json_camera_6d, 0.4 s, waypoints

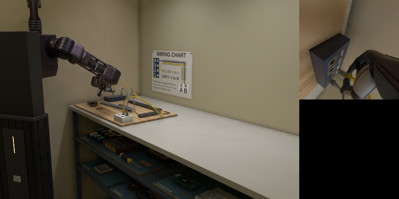R -252 -57 2107, 83 27 49, -51 0 86, 4, tips 14 25 91, 16 45 92, 5 38 52, -9 36 47, -18 35 43. Base. Camera 1287, 0 -98 -20
{"arm": {"position": [-0.252, -0.057, 2.107], "rotation": [-0.229, 0.964, -0.138, -0.506, 0.003, 0.863], "gripper": 0.004, "thumb": [0.014, 0.025, 0.091], "index": [0.016, 0.045, 0.092], "middle": [0.005, 0.038, 0.052], "ring": [-0.009, 0.036, 0.047], "little": [-0.018, 0.035, 0.043]}, "base": [0.000, 0.000, 0.000]}

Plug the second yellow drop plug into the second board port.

{"arm": {"position": [-0.247, -0.056, 2.105], "rotation": [-0.150, 0.979, -0.138, -0.464, 0.053, 0.884], "gripper": 0.000, "thumb": [0.016, 0.040, 0.082], "index": [0.019, 0.031, 0.082], "middle": [0.005, 0.038, 0.052], "ring": [-0.009, 0.036, 0.046], "little": [-0.019, 0.035, 0.043]}, "base": [0.000, 0.000, 0.000]}
